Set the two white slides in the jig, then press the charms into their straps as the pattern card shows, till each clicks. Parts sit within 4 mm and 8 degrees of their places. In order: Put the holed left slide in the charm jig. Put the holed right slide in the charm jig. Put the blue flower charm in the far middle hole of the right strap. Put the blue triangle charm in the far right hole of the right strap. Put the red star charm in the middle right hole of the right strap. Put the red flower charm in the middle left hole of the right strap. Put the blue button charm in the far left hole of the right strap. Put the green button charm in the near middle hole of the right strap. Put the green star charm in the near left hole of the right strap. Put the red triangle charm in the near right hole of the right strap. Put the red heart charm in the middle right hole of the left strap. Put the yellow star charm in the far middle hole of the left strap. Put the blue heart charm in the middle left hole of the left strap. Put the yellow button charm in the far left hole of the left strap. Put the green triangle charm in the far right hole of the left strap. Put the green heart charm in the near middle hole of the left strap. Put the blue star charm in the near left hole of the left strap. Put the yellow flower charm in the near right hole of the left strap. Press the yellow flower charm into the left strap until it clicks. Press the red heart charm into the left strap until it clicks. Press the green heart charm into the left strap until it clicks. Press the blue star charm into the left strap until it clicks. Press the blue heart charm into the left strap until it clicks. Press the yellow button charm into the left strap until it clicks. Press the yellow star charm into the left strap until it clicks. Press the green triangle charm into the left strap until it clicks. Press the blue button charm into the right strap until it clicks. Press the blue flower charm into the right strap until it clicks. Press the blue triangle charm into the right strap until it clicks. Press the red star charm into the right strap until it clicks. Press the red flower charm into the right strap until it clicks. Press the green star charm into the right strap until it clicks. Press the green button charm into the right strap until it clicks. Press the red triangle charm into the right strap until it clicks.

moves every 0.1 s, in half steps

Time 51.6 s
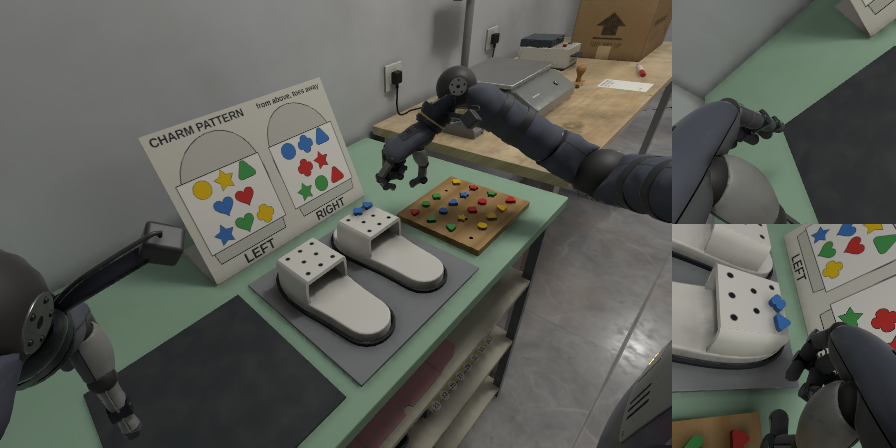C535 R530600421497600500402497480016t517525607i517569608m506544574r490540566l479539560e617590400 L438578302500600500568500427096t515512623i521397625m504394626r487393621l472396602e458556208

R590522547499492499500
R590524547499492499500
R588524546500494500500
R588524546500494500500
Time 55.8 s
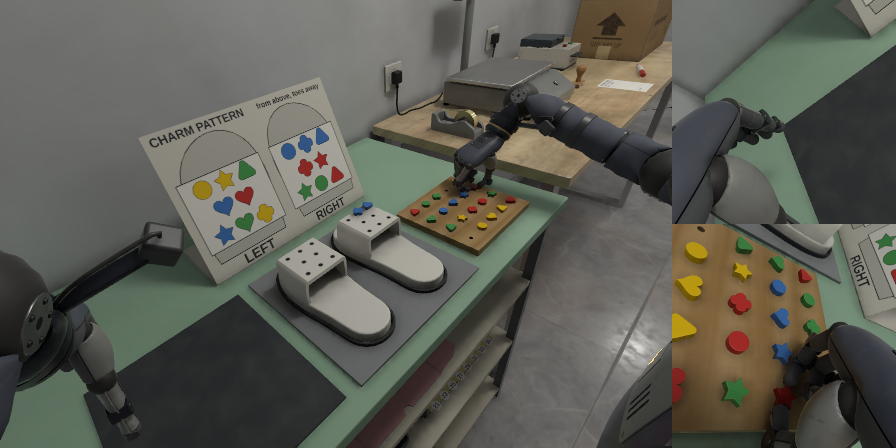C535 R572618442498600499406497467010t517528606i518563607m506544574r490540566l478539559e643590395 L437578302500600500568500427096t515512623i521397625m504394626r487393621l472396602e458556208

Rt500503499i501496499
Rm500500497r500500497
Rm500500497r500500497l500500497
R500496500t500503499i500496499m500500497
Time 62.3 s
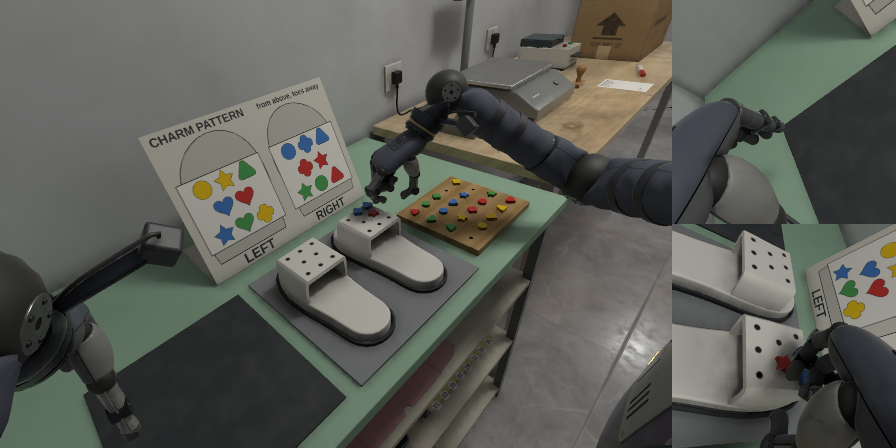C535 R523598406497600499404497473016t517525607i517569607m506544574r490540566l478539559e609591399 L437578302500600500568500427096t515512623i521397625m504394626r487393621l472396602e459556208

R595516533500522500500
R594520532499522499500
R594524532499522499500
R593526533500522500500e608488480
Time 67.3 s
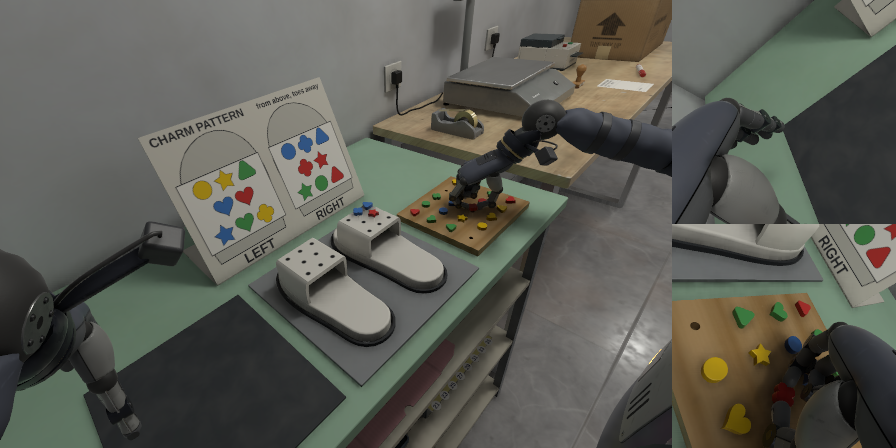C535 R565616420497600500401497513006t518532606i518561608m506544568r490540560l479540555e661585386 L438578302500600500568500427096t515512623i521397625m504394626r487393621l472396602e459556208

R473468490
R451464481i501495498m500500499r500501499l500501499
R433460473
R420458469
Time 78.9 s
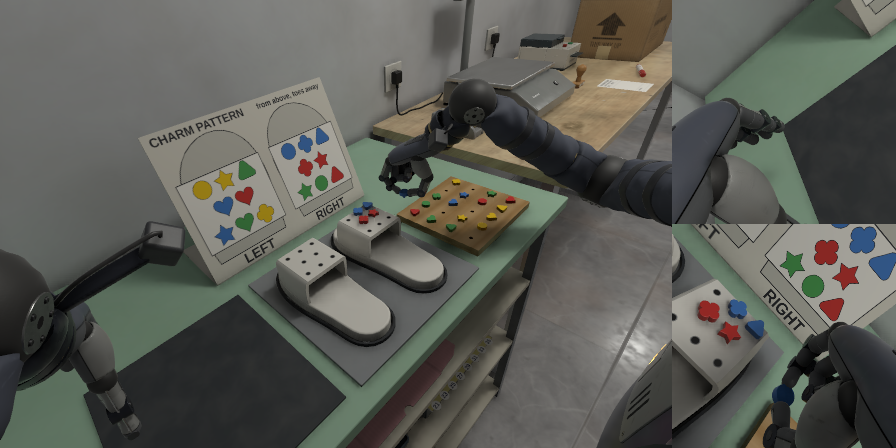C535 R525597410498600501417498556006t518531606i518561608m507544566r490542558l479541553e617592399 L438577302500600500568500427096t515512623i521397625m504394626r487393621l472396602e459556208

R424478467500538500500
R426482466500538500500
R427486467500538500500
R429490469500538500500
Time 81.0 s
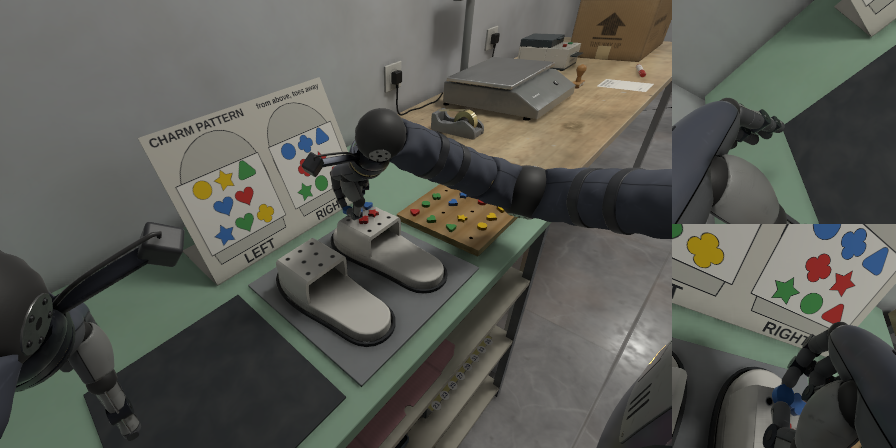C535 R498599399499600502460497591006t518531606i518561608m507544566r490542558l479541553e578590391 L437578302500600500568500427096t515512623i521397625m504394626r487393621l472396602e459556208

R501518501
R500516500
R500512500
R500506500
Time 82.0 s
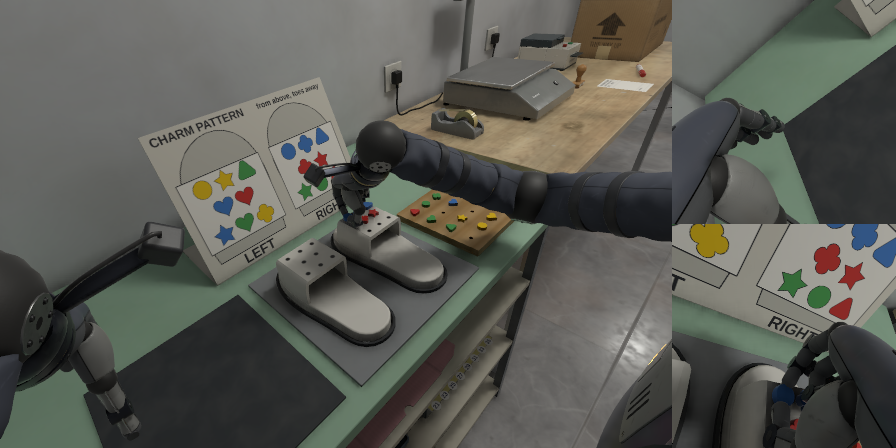C535 R498602399499600503460497591006t518531606i518561608m507544566r490542558l479541553e579592390 L437578302500600500568500427096t515512623i521397625m504394626r487393621l472396602e459556208

Ri500498499
R500500500t500499500i500501500e501494504
Rt501498500i500502500
R501500501t501496500i500503500
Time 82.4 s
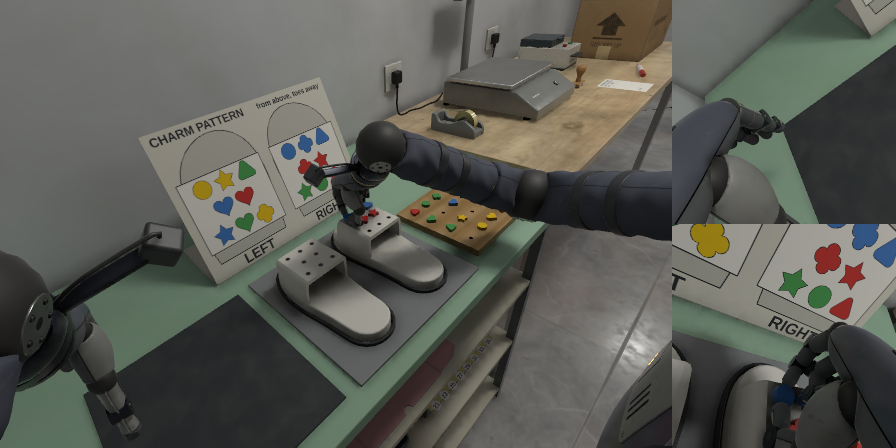C535 R498602399499600502460497591008t517530607i518562608m507544566r490542558l479541553e579591391 L437578302500600500568500427096t515512623i521397625m504394626r487393621l472396602e459556208

Rt500495501i500504500
Rt499495500i499506500m500500503r500500502l500500502
Rt499497500m500500506r500498503
Rm500500506r500497504
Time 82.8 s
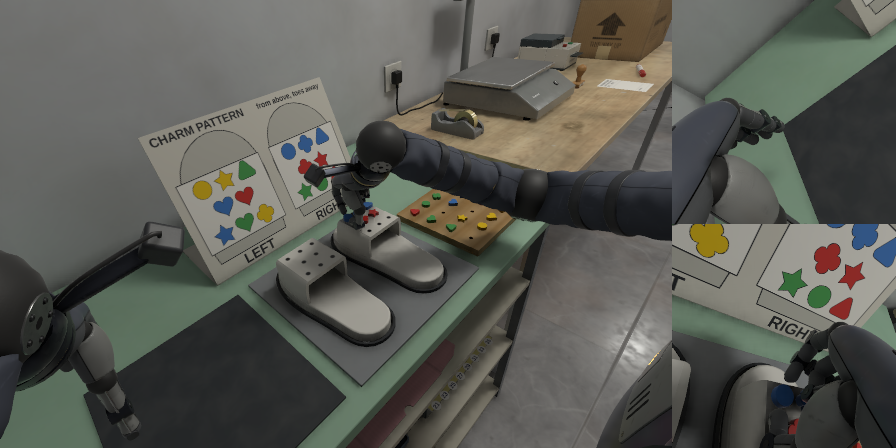C535 R498602400499600502460497591015t517525607i517567608m507544567r490542559l478541554e579591391 L437578302500600500568500427096t515512623i521397625m504394626r487393621l472396602e458556208

Rm500500505r500498504l500500502
Rm500500503r500500502
R500498500r500500502l500500502
R500494500m500500501r500500502
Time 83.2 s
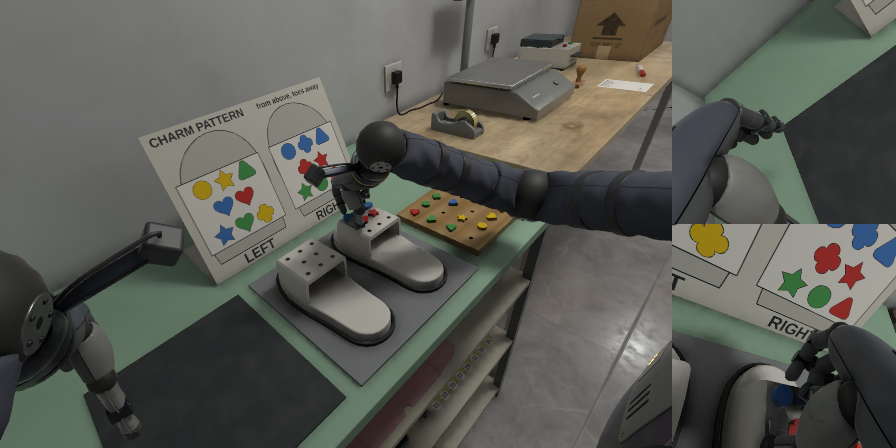C535 R498602400499600503460497591017t517524607i517569608m507544573r490539563l478541557e579591391 L437578302500600500568500427096t515512623i521397625m504394626r487393621l472396602e458556208

R500486500r500500502l500500501
R500476500l500500501
R508470506500496500500r500501501
R520472512500490500500l500499501
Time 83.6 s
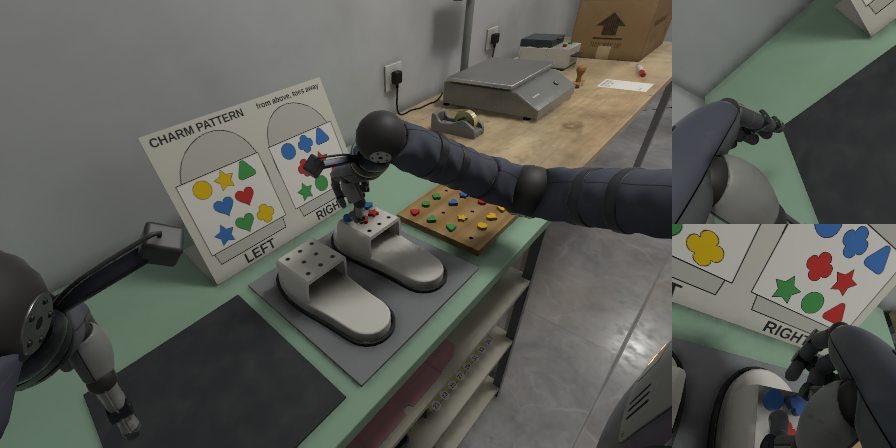C535 R498599400499600503459497591017t517524607i517569608m507544574r490539565l478541558e579589392 L437578302500600500568500427096t515512623i521397625m504394626r487393621l472396602e458556208

R536482523500478500500
R549494534500468500500
R559506541500464500500l501499501
R560512542499462501500
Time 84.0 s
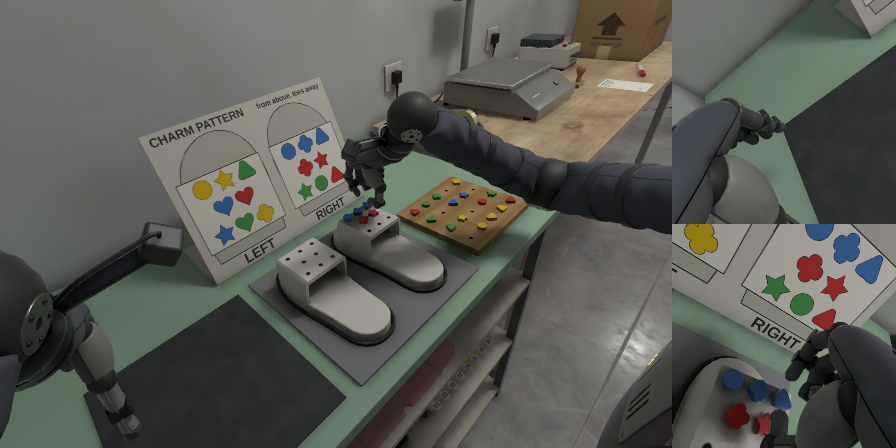C535 R507596405499600503444497582017t517524607i517569608m507544574r490540566l478540559e592590397 L437578302500600500568500427096t515512623i521397625m504394626r487393621l472396602e459556208

R560514542500460500500
R559516541500460500500
R559520541499462499500
R559524541499462499500
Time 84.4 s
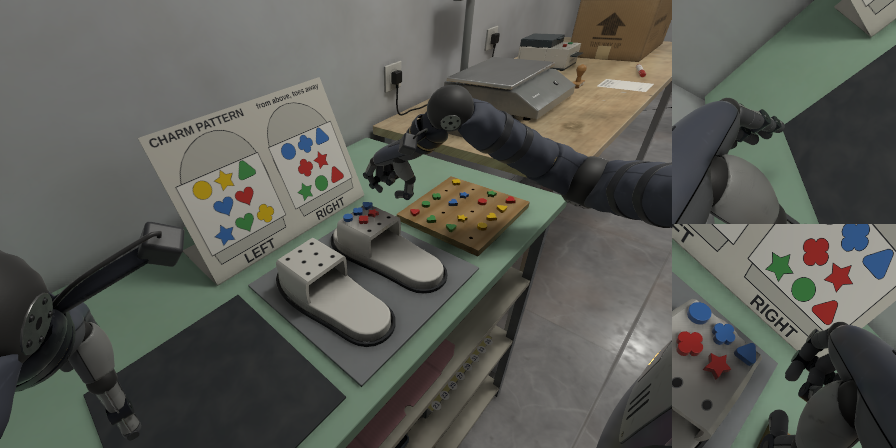C535 R521600415498600502420498560017t517524607i517569608m507544574r490540566l479539560e611592399 L437578302500600500568500427096t515512623i521397625m504394626r487393621l472396602e459556208

R557526542500462500500
R557526542499462501500
R556528538499462501500
R550528535500462500500
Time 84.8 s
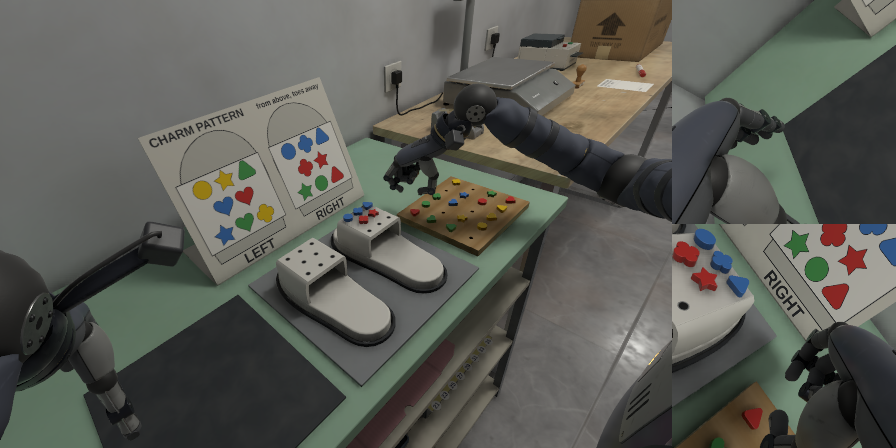C535 R533605423497600501406497535017t517524607i517569608m507544574r490540566l479539560e627592398 L438578302500600500568500427096t515512623i521397625m504394626r487393621l472396602e459556208

R543528531501460499500
R535526525500460500500
R524524516500468500500
R514518509500478500500
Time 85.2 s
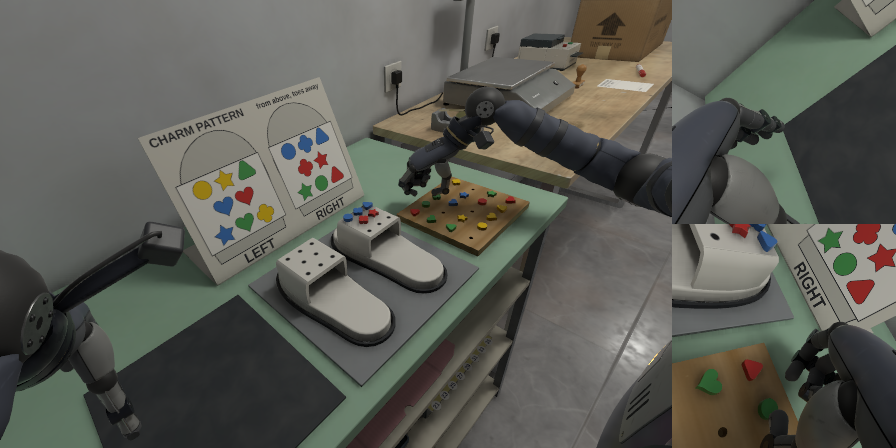C535 R541611429497600500400497508017t517524607i517569608m507544574r490540566l479539560e633592397 L438578302500600500568500427096t515512623i521397625m504394626r487393621l472396602e459556208

R507512504500488500500
hold
hold
hold
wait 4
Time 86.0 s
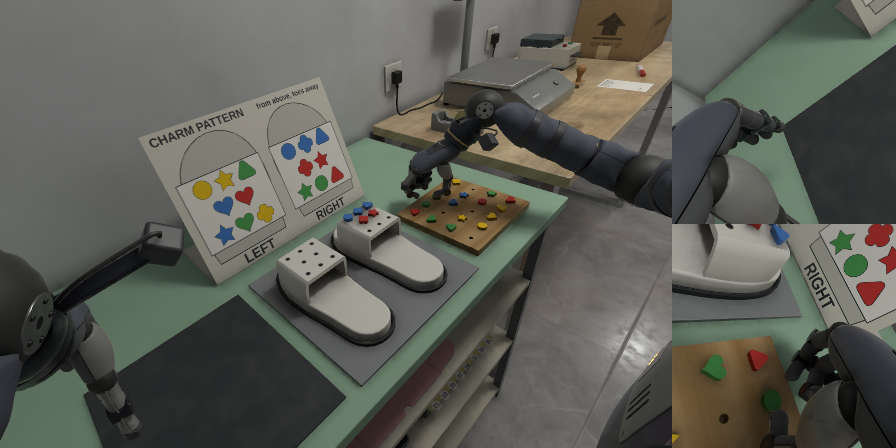C535 R542613429497600500400497503017t517525607i517569608m507544574r490540566l479539560e633593397 L438578302500600500568500427096t515512623i521397625m504394626r487393621l472396602e458556208

hold
hold
R500512500
R500522500
R500524500
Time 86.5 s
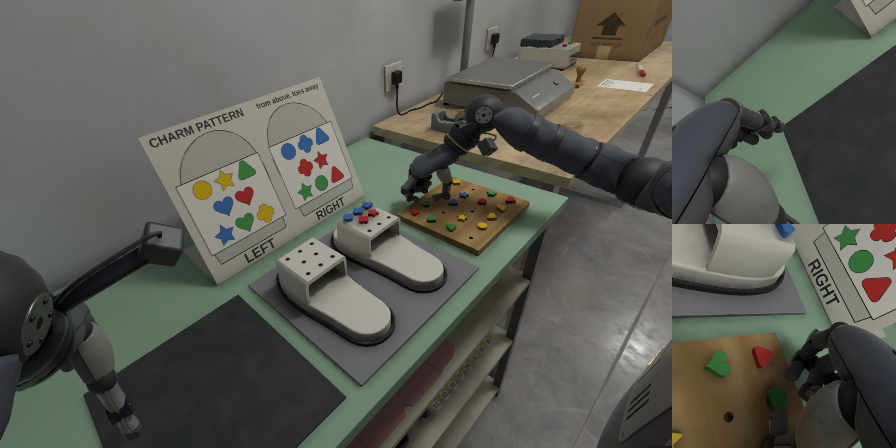C535 R542616429497600500400497503017t517524607i517569608m507544574r490540566l479539560e633593396 L438578302500600500568500427096t515512623i521397625m504394626r487393621l472396602e458556208

R500520500
R500514500
R500508500
hold
hold
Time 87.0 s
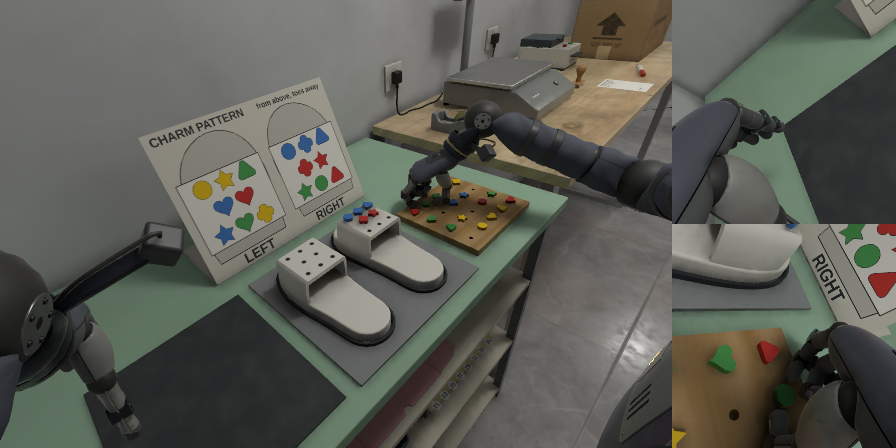C535 R542618429497600500400497503016t517525606i517569607m507544574r490540566l479539560e633595396 L438578302500600500568500427096t515512623i521397625m504394626r487393621l472396602e458556208

Rt500501500
Ri500500499
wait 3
Rt501505500i501496501
hold
Ri500495500
Rt500502500i500495500
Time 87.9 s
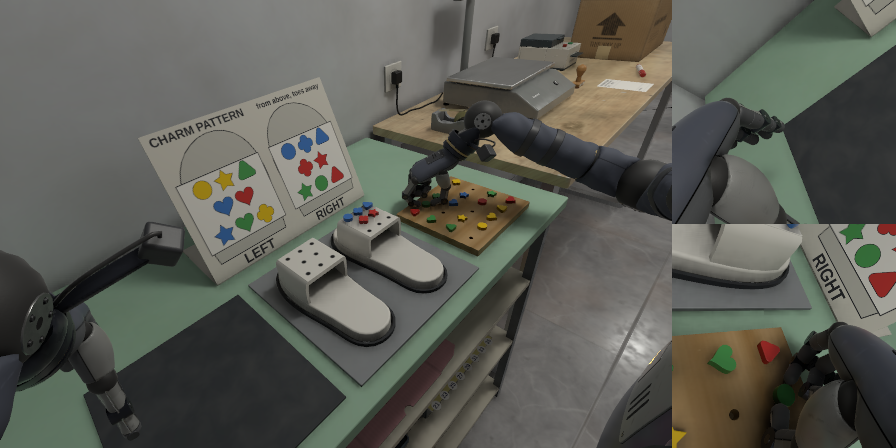C535 R542618429497600500400497503009t518530606i518564608m507544574r490540566l479539560e633595396 L438578302500600500568500427096t515512623i521397625m504394626r487393621l472396602e458556208

Ri500495500
Rt500501500i501495500
Rt500498500i500499500
Rt500501499i500498499m500500499r500500498l500500499
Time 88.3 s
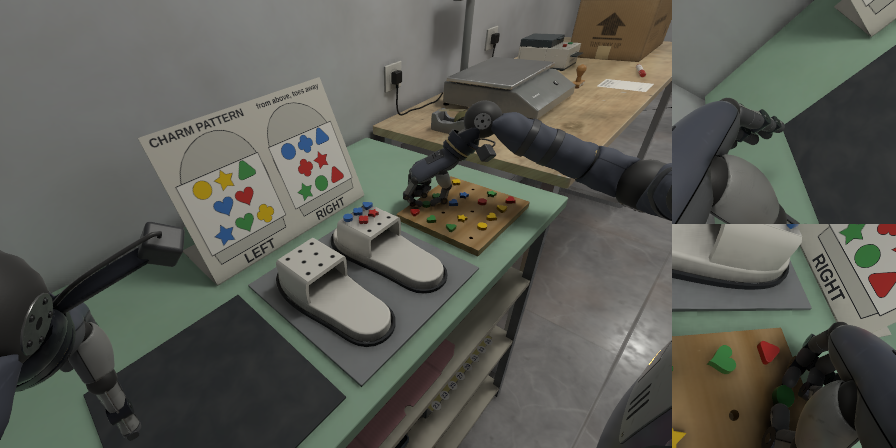C535 R542618429497600500400497503008t518529606i518561608m507544574r490540566l479539560e633595396 L437578302500600500568500427096t515512623i521397625m504394626r487393621l472396602e459556208

Rt500502498i500498498m500500497r500500497l501500497
Rt500504499i500497499
Rm500500497r500500497
R501494499m500500497r500500497l500500498
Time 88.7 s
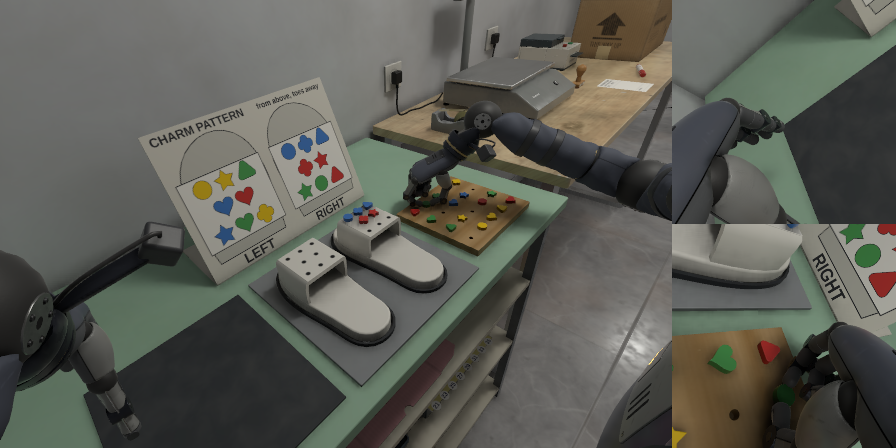C535 R542618429497600500400497503006t518531606i518561608m507544571r490540563l479539557e633595396 L438578302500600500568500427096t515512623i521397625m504394626r487393621l472396602e458556208

R500490500i501496499m500500497l500500498
R500484500i501496498m500500497r500501497l500500498
R496478496500498500500e498486507
R488470484501496499500m500501498l500501498
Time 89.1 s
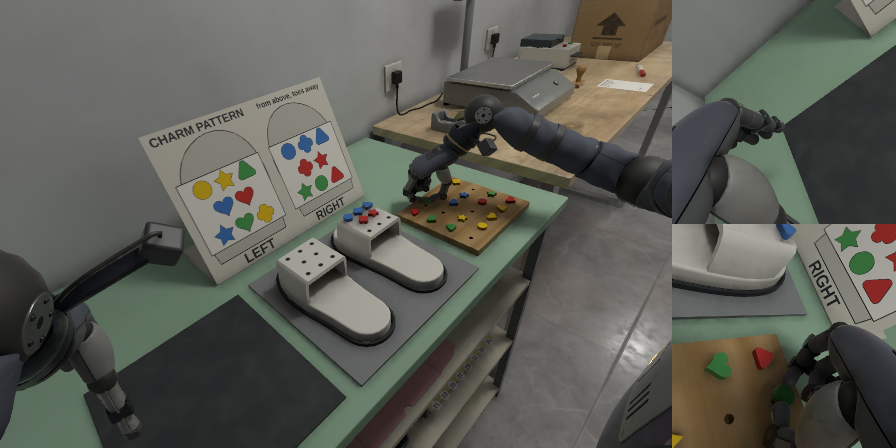C535 R541614428497600500400497502006t518531606i518561608m507544567r490541559l479539554e633593396 L438578302500600500568500427096t515512623i521397625m504394626r487393621l472396602e458556208

R474462467500492500500
R459452448500484500500r500501499
R448446437500480500500
R441446429500480500500
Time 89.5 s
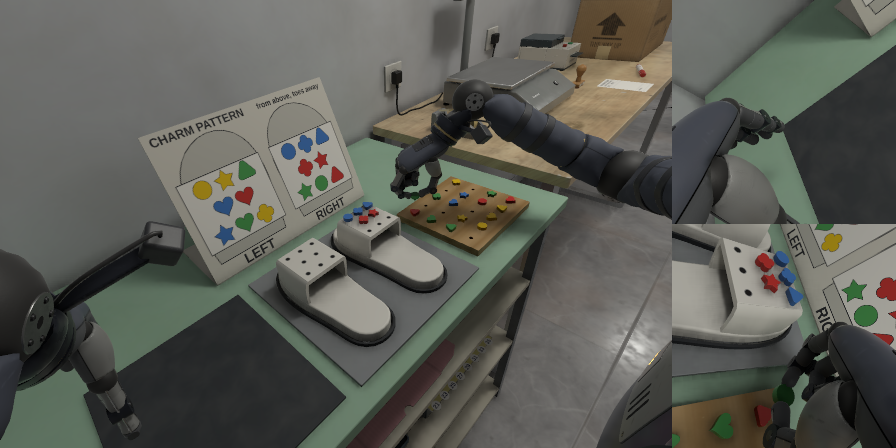C535 R532604417498600500400498490006t518531606i518561608m507545566r490541559l478540553e626591399 L438578302500600500568500427096t515512623i521397625m504394626r487393621l472396602e458556208

R439448425500480500500
R438452424500480500500
R439460425499480499500
R443474429497478500500
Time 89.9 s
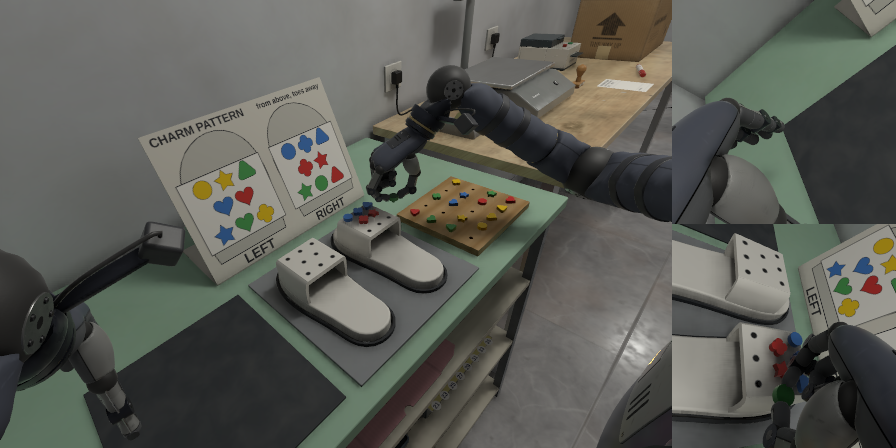C535 R518594401498600500403498475006t518531606i518561608m507545566r490542558l479540553e610588401 L437578302500600500568500427096t515512623i521397625m504394626r487393621l472396602e458556208

R452490441499480501500
R468510461500486500500
R485516481500492500500
R494512494
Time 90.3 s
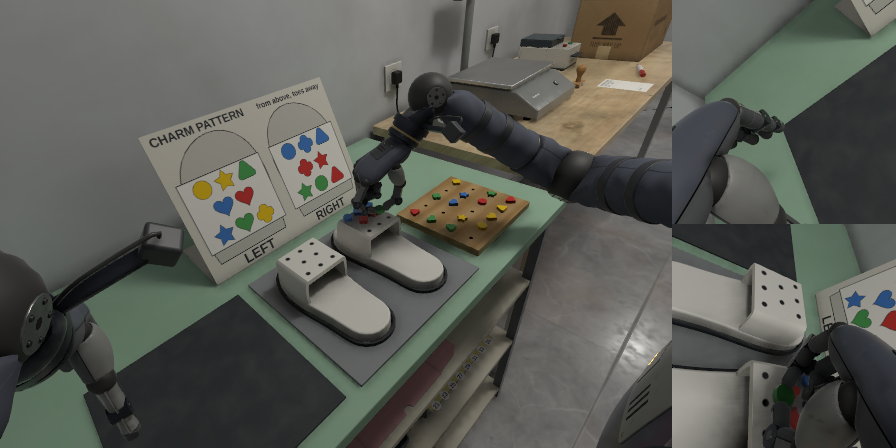C535 R512596394498600499406498466006t518531606i518561608m507545566r490542558l479540553e602589400 L437578302500600500568500427096t515512623i521397625m504394626r487393621l472396602e458556208

hold
hold
hold
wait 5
R500512500
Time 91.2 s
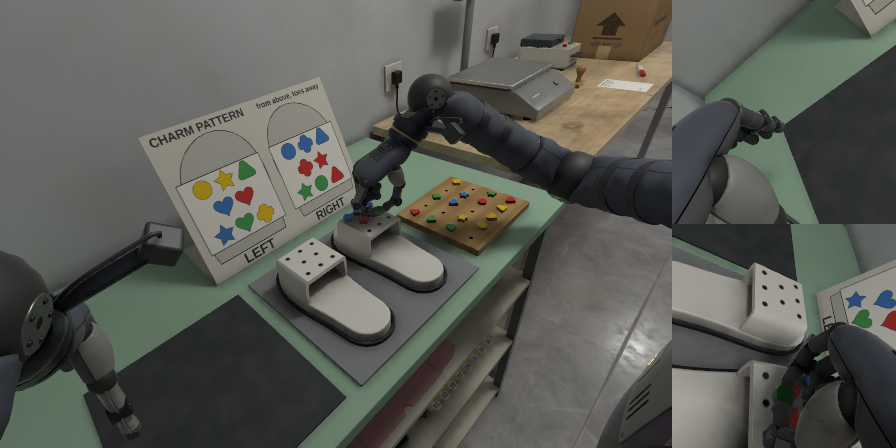C535 R512596394498600499406498466006t518531606i518561608m507545566r490542558l479540553e602589399 L437578302500600500568500427096t515512623i521397625m504394626r487393621l472396602e458556208

R500522500
R500524500
R499518501
R500514500
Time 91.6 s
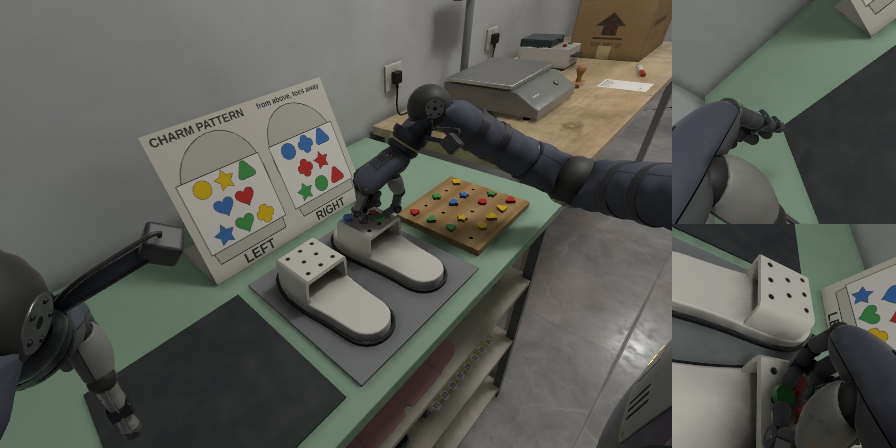C535 R512600394498600499406498466006t518531606i518561608m507545566r490542558l479540553e603591399 L437578302500600500568500427096t515512623i521397625m504394626r487393621l472396602e458556208

R500512500
R501508501
hold
hold
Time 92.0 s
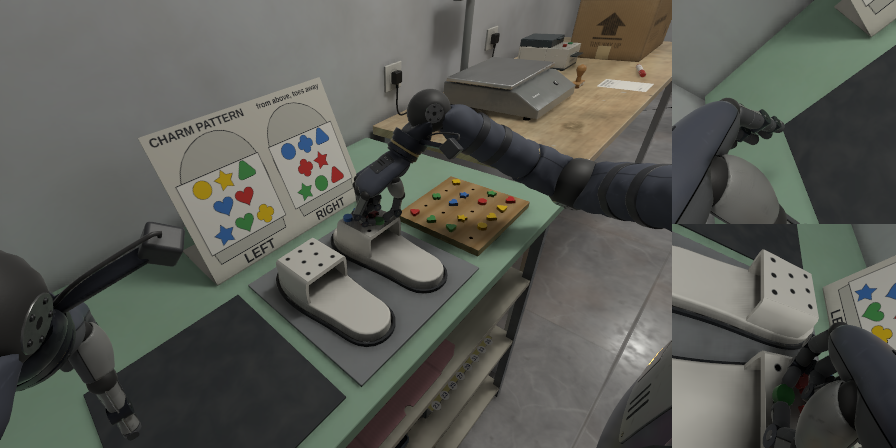C535 R512602394498600499406498466006t518531606i518561608m507545566r490542558l479540553e604592398 L437578302500600500568500427096t515512623i521397625m504394626r487393621l472396602e458556208

hold
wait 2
R500500500t500501499i500497499
Rt500501500i500499500
R500502500t500499500i500501500
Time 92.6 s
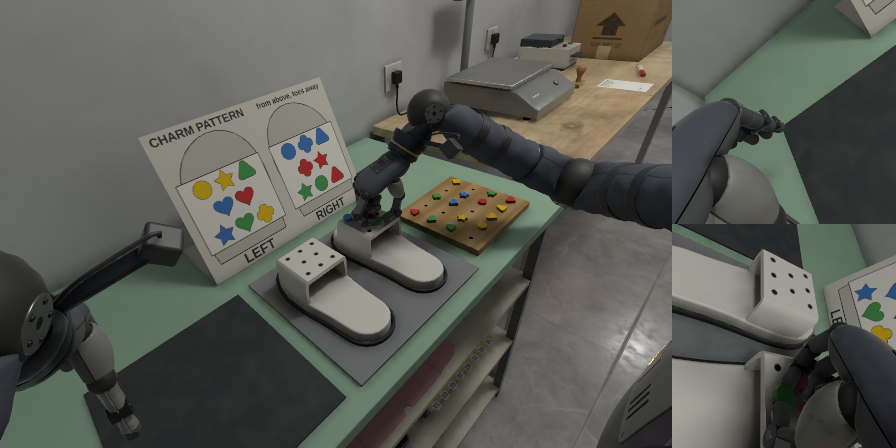C535 R512602394498600499406498466007t518531607i518562609m507545566r490542558l479540553e604592398 L437578302500600500568500427096t515512623i521397625m504394626r487393621l472396602e458556208

Rt500497500i500502500
Rt500495501i500504499
Rt499494500i499506499m500500501r500500501l500500501
Rt499496500m500499504r500499504l500500502
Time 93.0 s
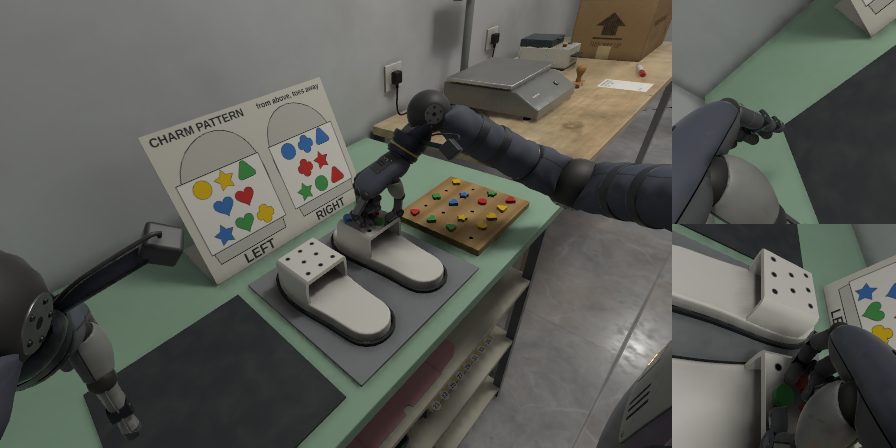C535 R512603394498600499406498466015t517526607i517567608m507545566r490541559l478540553e604592398 L437578302500600500568500427096t515512623i521397625m504394626r487393621l472396602e458556208

Rm500499505
Rm500500505r500499504
R500496500m500500504r500500504l500500502
R500490500m500500503r500500502
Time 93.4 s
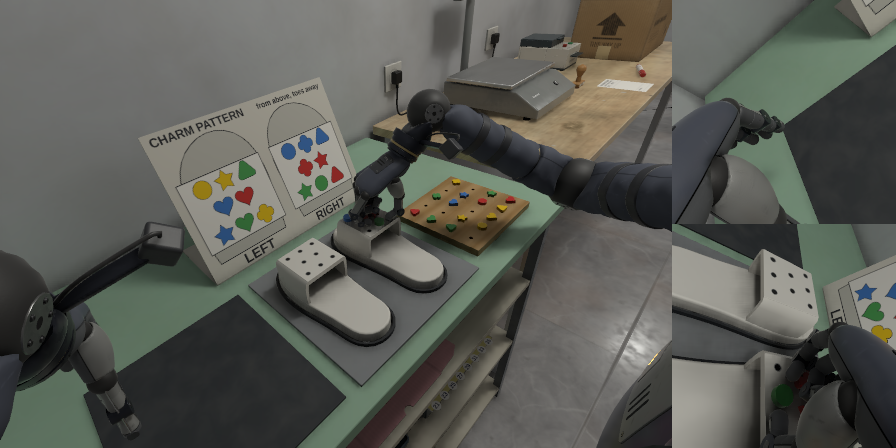C535 R512602394498600499406498466017t517525607i517569607m507544572r490540564l478540555e603592398 L437578302500600500568500427096t515512623i521397625m504394626r487393621l472396602e458556208

R501478499r500500502
R508474503l500500502
R531476518500504500500r500500501
R557486534500510500500
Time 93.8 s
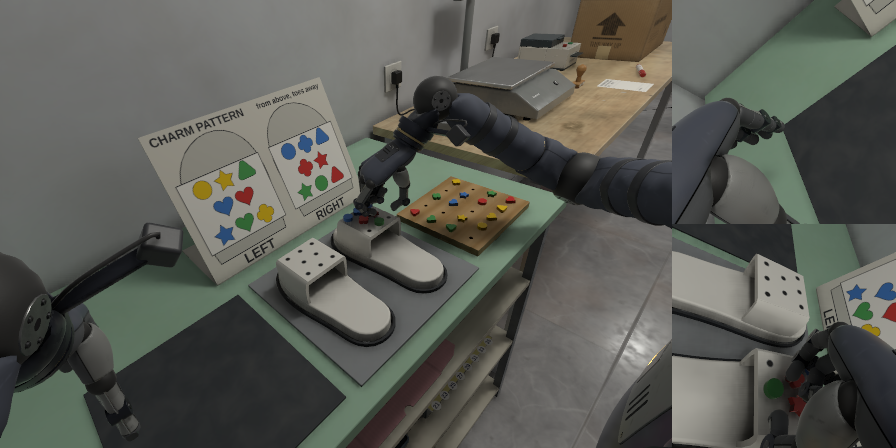C535 R516597397498600499405498468016t517525607i517569607m507544574r490540566l478540558e605590399 L437578302500600500568500427096t515512623i521397625m504394626r487393621l472396602e458556208

R578500547500516500500l501499502
R591510554500518500500
R595514556500520500500
R595516556500520500500
